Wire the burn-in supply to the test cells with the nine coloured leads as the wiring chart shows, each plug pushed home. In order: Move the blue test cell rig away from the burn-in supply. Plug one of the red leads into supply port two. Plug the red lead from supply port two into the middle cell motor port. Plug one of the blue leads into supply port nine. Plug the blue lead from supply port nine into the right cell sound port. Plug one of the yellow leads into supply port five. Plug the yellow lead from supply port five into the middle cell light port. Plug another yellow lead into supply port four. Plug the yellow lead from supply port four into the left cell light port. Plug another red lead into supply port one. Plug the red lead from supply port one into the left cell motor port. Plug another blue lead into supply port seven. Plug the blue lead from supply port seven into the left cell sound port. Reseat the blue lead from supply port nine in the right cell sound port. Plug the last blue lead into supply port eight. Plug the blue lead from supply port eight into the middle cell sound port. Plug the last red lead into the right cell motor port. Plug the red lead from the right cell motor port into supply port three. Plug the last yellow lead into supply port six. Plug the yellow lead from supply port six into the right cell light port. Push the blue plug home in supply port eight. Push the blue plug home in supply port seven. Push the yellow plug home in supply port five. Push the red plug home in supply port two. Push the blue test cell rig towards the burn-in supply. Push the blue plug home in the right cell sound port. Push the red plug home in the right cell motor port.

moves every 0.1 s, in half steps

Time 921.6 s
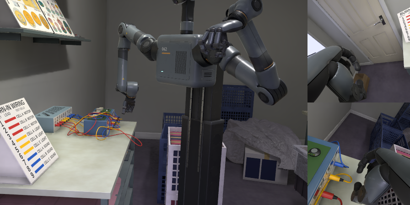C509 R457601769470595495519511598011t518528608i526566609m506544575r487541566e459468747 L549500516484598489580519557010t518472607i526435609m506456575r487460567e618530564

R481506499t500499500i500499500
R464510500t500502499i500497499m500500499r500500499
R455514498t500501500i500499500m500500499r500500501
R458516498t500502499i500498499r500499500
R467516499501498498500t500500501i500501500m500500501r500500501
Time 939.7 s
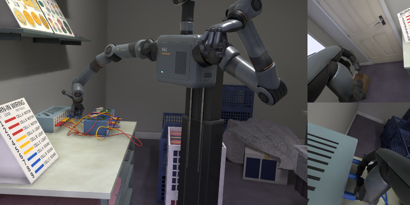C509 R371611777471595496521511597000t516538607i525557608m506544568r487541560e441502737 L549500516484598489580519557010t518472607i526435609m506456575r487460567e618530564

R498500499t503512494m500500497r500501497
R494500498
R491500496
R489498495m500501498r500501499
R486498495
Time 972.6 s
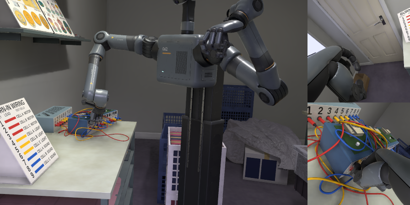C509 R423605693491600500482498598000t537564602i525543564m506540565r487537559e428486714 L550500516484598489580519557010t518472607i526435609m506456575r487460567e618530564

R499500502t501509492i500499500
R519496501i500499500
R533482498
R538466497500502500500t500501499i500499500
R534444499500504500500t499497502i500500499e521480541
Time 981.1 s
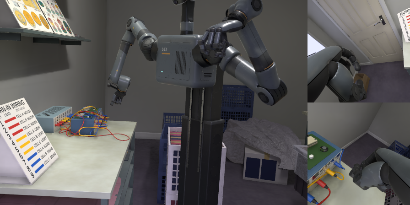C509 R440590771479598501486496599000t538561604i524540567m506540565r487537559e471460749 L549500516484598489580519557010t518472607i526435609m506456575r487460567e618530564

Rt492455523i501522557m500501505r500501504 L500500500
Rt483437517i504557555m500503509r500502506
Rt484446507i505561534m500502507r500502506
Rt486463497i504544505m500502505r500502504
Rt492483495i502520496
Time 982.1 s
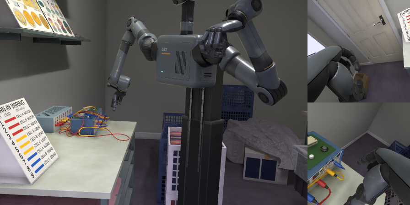C509 R440590771479598501486496599061t517494623i528599625m506544575r487540566e471460749 L549500516484598489580519557010t518472607i526435609m506456575r487460567e618530564

Rt500515497i499488499
Rt500512491i499489495
Rt500512486i499489488
Rt500511487i499488485
Rt500510492i499490489
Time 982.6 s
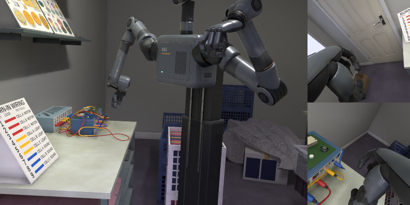C509 R440590771479598501486496599029t517515609i527578612m506544575r487540566e471460749 L549500516484598489580519557010t518472607i526435609m506456575r487460567e618530564

Rt500510497i499490495
Rt500511500i499490499
Rt500503500i500499499
Rt500502499i500497498m500500499r500500499
Rt500496500i500497500m500500501r500500501
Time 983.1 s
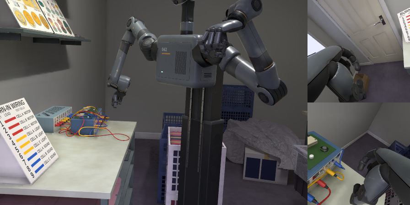C509 R440590771479598501486496599017t517524607i526570608m506544574r487540566e471460749 L549500516484598489580519557010t518472607i526435609m506456575r487460567e618530564

Rt500501500
Rt500502500i500496501m500500501r500500501
Rt500504500
Rt500502500
Rt500505498i499494497m500500498r500500498
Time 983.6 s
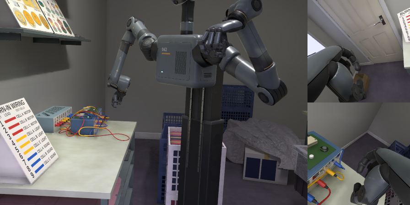C509 R440590771479598501486496599012t517526608i526565609m506544575r487540567e471460749 L549500516484598489580519557010t518472607i526435609m506456575r487460567e618530564

Rt500501500i500499500m500500499r500500499
R497504501497502501500t500501499i500498499
R494510501493508503500t500499501i500503501m500500501r500500501
R491518499489516505500
R487526498485522504500i500502501
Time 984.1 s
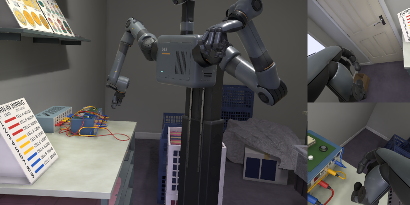C509 R438593771477597497495502600010t517528608i526565608m506544575r487540567e469461749 L549500516484598489580519557010t518472607i526435609m506456575r487460567e618530564

R486528500482526505500
R486528500482526505500
R488524499485520504500
R493516500491514503500
R497510501493510503500
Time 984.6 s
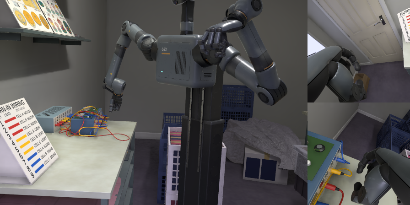C509 R435599770471595489514515598011t517528608i526565609m506544575r487540567e464466749 L549500516484598489580519557010t518472607i526435609m506456575r487460567e618530564

hold
R501500498500500500500
hold
Rt500501500i500499500
R490504510498502499500
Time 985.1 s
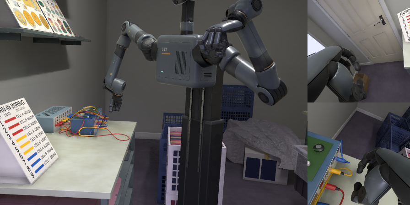C509 R435600770471595489515516598010t517528608i526565609m506544575r487540567e463466749 L549500516484598489580519557010t518472607i526435609m506456575r487460567e618530564

R478510529497504498500t501506498i500495498m500500498r500500498
R468514539497506498500t500501499i500498499m500500499r500500499
R466516542494508498500t500505498i499495498m500500498r500500498
R466518542494508498500t499499501i500500501m500500501r500500501
R468518539496508499500t500501500i500498500m500500501
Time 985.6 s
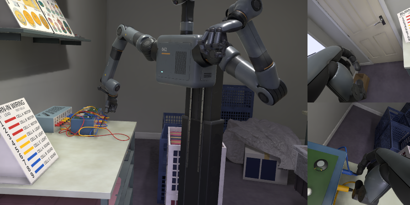C509 R426604781472595486522520596004t517532607i525561608m506544574r487540566e457471747 L549500516484598489580519557010t518472607i526435609m506456575r487460567e618530564

R476520527t501504499i500495499m500500498r500501498
R487522513t500499501i500502501m500500501r500500501
R496522502i500503501m500500501
R498520499
R498516499
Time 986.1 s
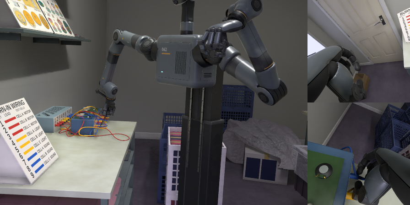C509 R424610783471595486523521595006t517531608i525562609m506544575r487540567e452478745 L549500516484598489580519557010t518472607i526435609m506456575r487460567e618530564

hold
hold
Rt500502500
Rt500506500i500495500
hold
Ri500501500
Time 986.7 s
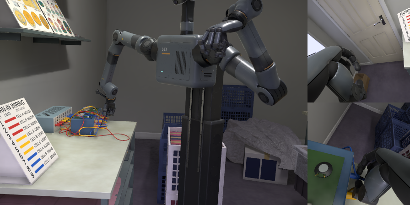C509 R424610783471595486523521595001t518534608i525560609m506544575r487540567e451478745 L549500516484598489580519557010t518472607i526435609m506456575r487460567e618530564

Ri500502500
Rt499502500
Rt500503500i500501500
Rt500504500
hold
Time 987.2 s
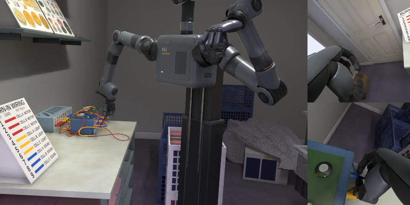C509 R424610783471595486523521595000t517538608i525562609m506544575r487540567e451478745 L549500516484598489580519557010t518472607i526435609m506456575r487460567e618530564

Rt500504500
Rt500501498i500497498
Rt501506495i499491496m500500497r500500497
Rt502511492i499487493
Rt502512493i499487493m500500497r500500497
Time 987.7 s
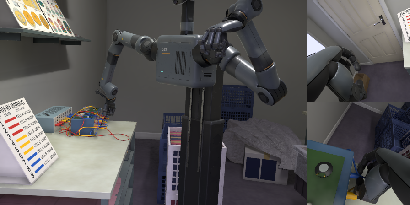C509 R424610783472595486523521595000t517540607i525560608m506544573r487540565e451479745 L549500516484598489580519557010t518472607i526435609m506456575r487460567e618530564

Ri499488494m500500497r500500497
Rm500500497r500500497
Rm500500497r500500497
Rm500500497r500500497
R497498501
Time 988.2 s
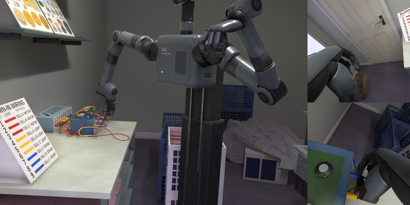C509 R424610783472595486523520595000t516540607i525560608m506544569r487540561e451479745 L549500516484598489580519557010t518472607i526435609m506456575r487460567e618530564

R493498500m500500497r500501497
R489500498
R485500497t504512494m500500497
R485500497r500501499
hold
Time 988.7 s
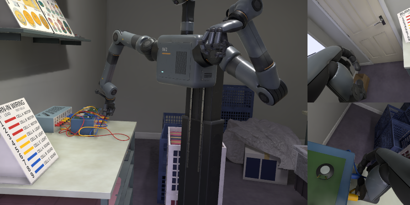C509 R423610784472595487523520595000t515541606i525560608m506544565r487541558e451479745 L549500516484598489580519557010t518472607i526435609m506456575r487460567e617530564

Ri499488494m500501499r500501499
Rr500501499 L498500499
R491500496t504509495i499489495m500501500r500501500
Rt503502498i499494497m500499505r500499504 L497500501
Rt503493501i500499500m500501507r500497507
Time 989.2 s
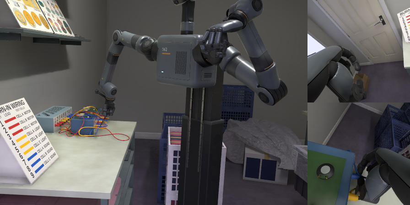C509 R423610784472595487523520595000t515540607i525560608m506544566r487542559e451479745 L549500516484598489580519557010t518472607i526435609m506456575r487460567e618531564

Rt502491501i500501500m500499509r500499506
R492502497t503491501i500502501m500500507r500500506
R498502496498500499500r500500504
Rt500498500m500500502 L498500499
hold
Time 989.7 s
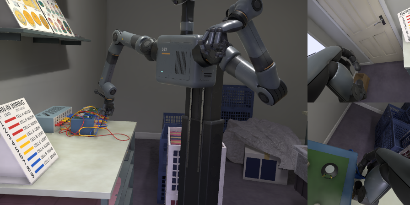C509 R422610783472595486523521595006t518531607i525562609m506544574r487540566e451479745 L549500516484598489580519557010t518472607i526435609m506456575r487460567e618530564

R500492500t499501500m500500501
R502480501t499500500 L497500501
R509472494t500497500i500503499
R518472484502498501500
R534478468504494501500
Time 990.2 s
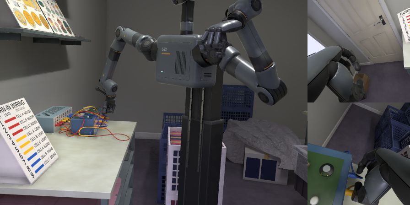C509 R425604781472595487522520596009t517529607i526565609m506544575r487540566e455473746 L549500516484598489580519557010t518472607i526435609m506456575r487460567e618530564

R547484452506490502500
R545488448508490503500 L503500499
R538490456505492503500
R528494470502494501500 L500500500
hold
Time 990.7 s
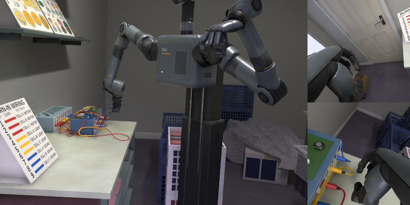C509 R435601770471595488514516598010t517528607i526565609m506544575r487540566e460468748 L549500516484598489580519557010t518472607i526435609m506456575r487460567e618530564

hold
hold
R497502498
R483504489500504500500t500501500i500499500
R469506481500510500500t501506498i500495498m500500498r500500499
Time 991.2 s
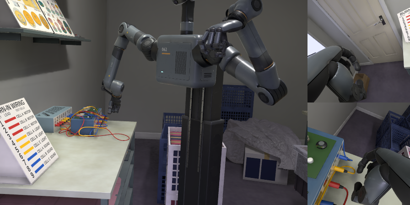C509 R433602768471595489517516597010t517528607i526565609m506544575r487540566e459468747 L549500516484598489580519557010t518472607i526435609m506456575r487460567e618530564

R461508476498512499500t500501500i500499500m500500499r500500501
R458512476498510499500t501505498i500496498m500500498r500500499
R468516483498506499500t500499501i500500501m500500501r500500501
R482516490498504499500t500501500i500498500m500499500r500500499
R492516494500502500500t500504498i499494498m500500498r500500497
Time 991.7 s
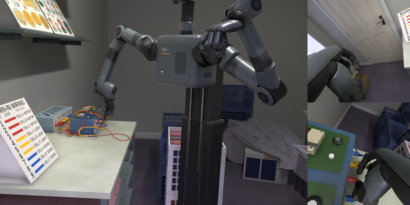C509 R425606764471595490524517596005t518532607i525561608m506544574r487540566e455473746 L549500516484598489580519557010t518472607i526435609m506456575r487460567e618530564

R497518498t499499501i500500501m500500501r500500501
R497520501r500500501
R498518499m500500502
R500510500
Rt500499500i500501500
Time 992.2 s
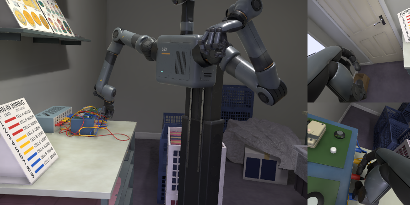C509 R424610764471595490524517596005t517531608i525561609m506544575r487540566e451477744 L549500516484598489580519557010t518472607i526435609m506456575r487460567e618530564

hold
Rt501504500i500498500
Rt500506500i499496500
Rt500505500
Rt500504500i500498500
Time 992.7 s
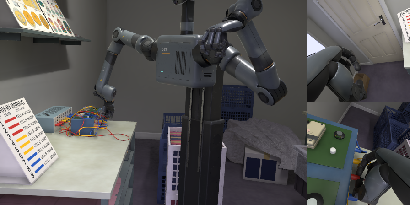C509 R424610764471595490524517596000t517535608i525558609m506544575r487540566e451477744 L549500516484598489580519557010t518472607i526435609m506456575r487460567e618530564

R500502500t500499500i500501500
Rt501502498i500496498m500500499r500500499
Rm500500498r500500498
Rm500500497
Rt500503499m500500497r500500497
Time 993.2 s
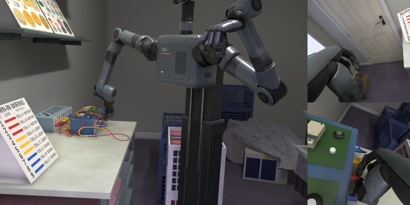C509 R424610764471595490524517596000t518535607i525557608m506544573r487540565e451477744 L549500516484598489580519557010t518472607i526435609m506456575r487460567e618530564

Rt500504498i499496498m500500497r500500497
Rt500505498i499495498m500500497r500500497
Rm500500497r500500497
Ri500494497m500500497r500500497
R498500499t501505498m500500497
